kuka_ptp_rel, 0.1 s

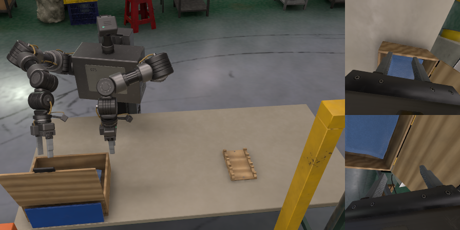R joints 128 6 -122 72 -54 17 20, 714 -81 311, 55 12 -83, 49 76 44, 83. L joints 127 14 -117 95 -70 27 91, 560 141 224, 13 3 -99, 96 23 14, 49. Torso joints 642. Base. Camera 1569 519 1259, -77 -9 -63, -12 99 1

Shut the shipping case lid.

R: PTP_REL {A1 0.60, A2 -0.51, A3 -0.62, A4 -0.21, A5 0.85, A6 -0.78, A7 -2.63}
L: PTP_REL {A1 0.41, A2 1.81, A3 0.50, A4 2.31, A5 -0.20, A6 0.14, A7 0.52}
